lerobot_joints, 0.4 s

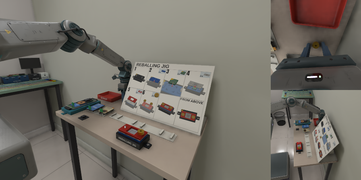R joints -20 75 -33 51 37 61 72, 742 86 817, 0 0 -100, 99 17 0, 39. Torso joints 564. Base. Camera 104 -419 1118, 80 53 -28, 56 -83 0
{"j1.pos": -20.3, "j2.pos": 75.3, "j3.pos": -32.8, "j4.pos": 51.4, "j5.pos": 36.5, "j6.pos": 61.4, "j7.pos": 72.0, "grip.pos": 35, "t1.pos": 563.7, "forward.pos": 0.0, "left.pos": 0.0, "turn_left.pos": 0.0}

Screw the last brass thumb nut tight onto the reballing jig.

{"j1.pos": -20.3, "j2.pos": 75.4, "j3.pos": -32.8, "j4.pos": 51.3, "j5.pos": 36.5, "j6.pos": 61.3, "j7.pos": 72.0, "grip.pos": 14, "t1.pos": 563.7, "forward.pos": 0.0, "left.pos": 0.0, "turn_left.pos": 0.0}
